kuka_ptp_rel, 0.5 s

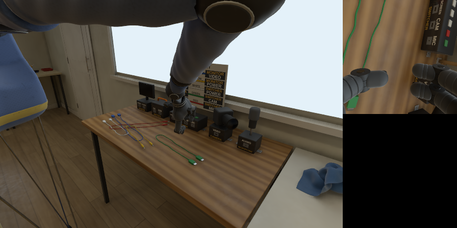R joints 87 97 -117 128 -29 -29 110, 559 -554 140, 58 3 -82, 81 -15 57, 32, tips 0 -28 159, 15 26 160, -15 26 160. Torso joints 821. Base. Camera -229 -840 540, 84 39 -38, 42 -91 -1

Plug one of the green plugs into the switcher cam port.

PTP_REL {A1 -0.44, A2 -7.25, A3 7.53, A4 -12.75, A5 -32.39, A6 16.69, A7 24.79}
GRIP(31.9)
SET_torso({t1 0.9})
SET_base({forward -0.1, left 0.0, turn_left -0.10})
